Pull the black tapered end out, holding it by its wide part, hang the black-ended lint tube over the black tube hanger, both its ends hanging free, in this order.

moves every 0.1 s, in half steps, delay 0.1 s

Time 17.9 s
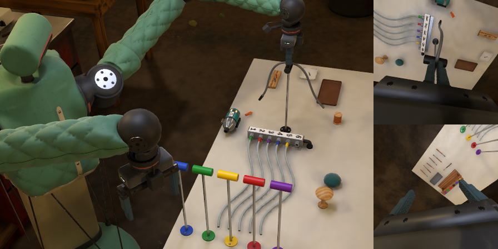C540 R464725439500600500582500557110e338690450 L575774644500600500535500594007e480730728

L498496500500500498528
L498492500
L498478500
L498458502e518510490
L496436502
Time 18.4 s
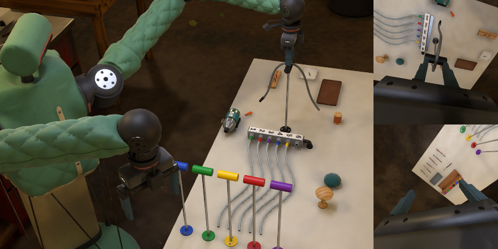C540 R464725439500600500582500557110e338690450 L575770644500600500535500594035e480730728

L496420500
L496410500
L496410500
L496422500e516476478
L496442500e504458478
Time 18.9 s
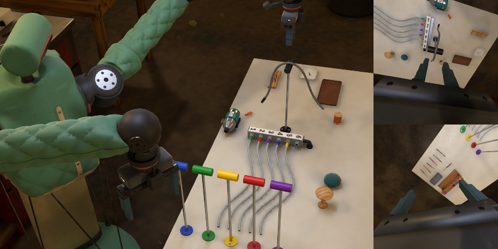C540 R464725439500600500582500557110e338690450 L575748644500600500535500594035e482726725

L496466500e504472484
Le510492488
L498496502
R498498502
hold
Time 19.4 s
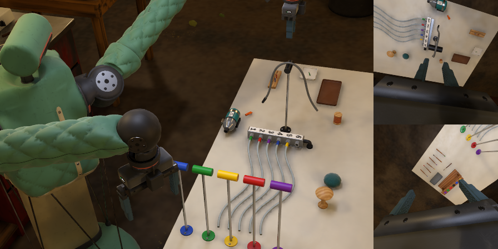C540 R464725439500600500582500557110e339690450 L575744644500600500535500594035e481722724

hold
hold
hold
L496496500
hold
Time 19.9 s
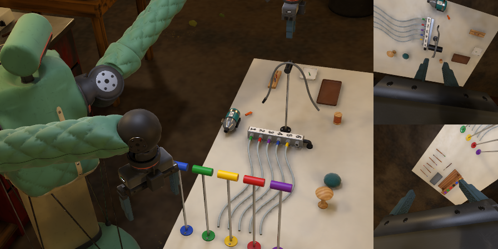C540 R464725439500600500582500557110e338690450 L575744644500600500535500594035e481722724

hold
hold
hold
hold
hold
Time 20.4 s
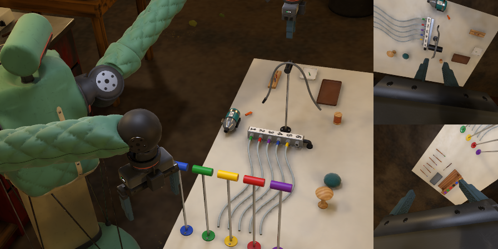C540 R464725439500600500582500557110e339690450 L575744644500600500535500594035e481722724

hold
hold
hold
hold
hold
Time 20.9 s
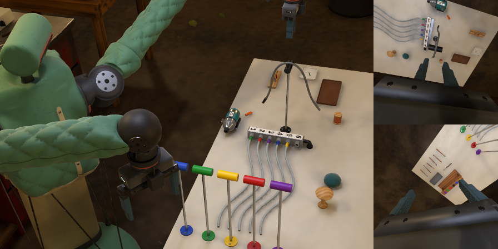C540 R464725439500600500582500557110e339690450 L575744644500600500535500594035e481722724

hold
hold
hold
hold
hold
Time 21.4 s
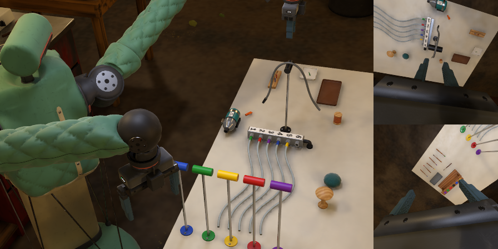C540 R464725439500600500582500557110e339690450 L575744644500600500535500594035e481722724

done
